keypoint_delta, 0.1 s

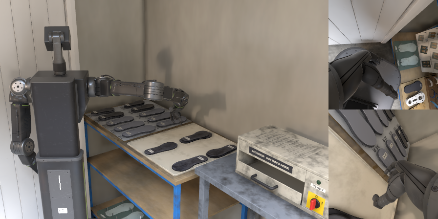R 77 900 2124, 26 97 -2, -53 16 84, 43, tips 13 2 99, 13 77 99, 5 36 62, -8 33 56, -18 33 50. L -542 1334 2049, 88 48 0, 41 -75 -52, 81, tips 13 10 103, 18 -89 104, 3 -90 105, -10 -90 102, -24 -88 86. Base. Camera 1804, 0 36 93, 100 0 0

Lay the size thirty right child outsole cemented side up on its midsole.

R562501447492507518490497517t500500500m500500500r500500500l501500499 L500500500500500500500500500t500500500r500500500l500500500 B500500500
